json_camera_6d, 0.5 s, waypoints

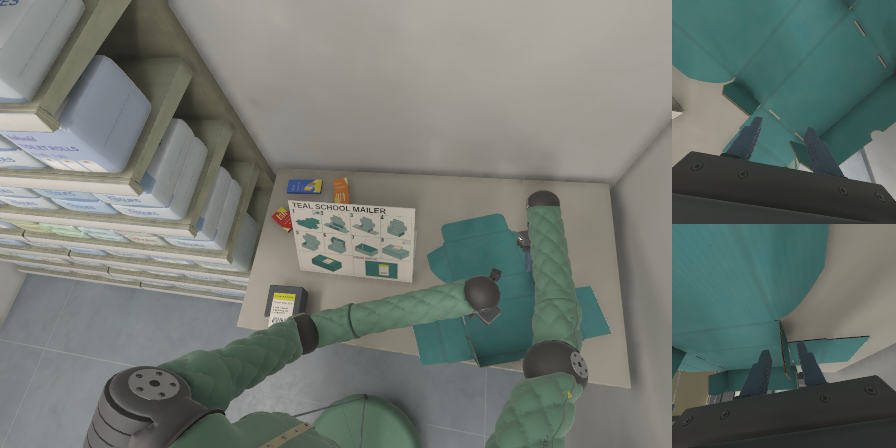R 622 130 1225, 13 88 45, 99 -15 0, 36. L 408 251 1147, 25 39 89, 62 64 -46, 59. Base. Camera 1325, -19 -41 -89
{"right": {"position": [0.622, 0.130, 1.225], "rotation": [-0.069, -0.446, 0.892, 0.989, -0.149, 0.002], "gripper": 0.036}, "left": {"position": [0.408, 0.251, 1.147], "rotation": [0.746, -0.662, 0.074, 0.616, 0.643, -0.455], "gripper": 0.059}, "base": [0.000, 0.000, 0.000]}

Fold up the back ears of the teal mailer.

{"right": {"position": [0.625, 0.147, 1.233], "rotation": [-0.067, -0.447, 0.892, 0.988, -0.154, -0.003], "gripper": 0.036}, "left": {"position": [0.473, 0.313, 1.164], "rotation": [0.971, -0.216, -0.106, 0.161, 0.911, -0.379], "gripper": 0.059}, "base": [0.000, 0.000, 0.003]}
